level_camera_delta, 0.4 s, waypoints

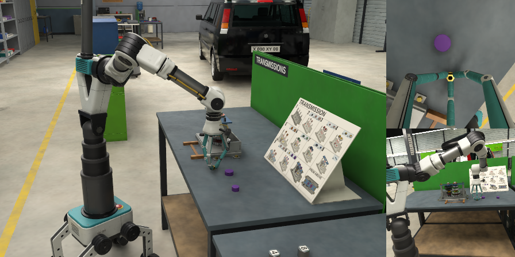R 78 652 1459, 0 100 0, -98 0 -18, 12, tips 0 -12 198, 10 6 198, -11 7 198. Base. Camera 665, 0 32 95, 100 0 0

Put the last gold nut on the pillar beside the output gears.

R500470505500488500488t500514495i481489492m519489492 B500500500
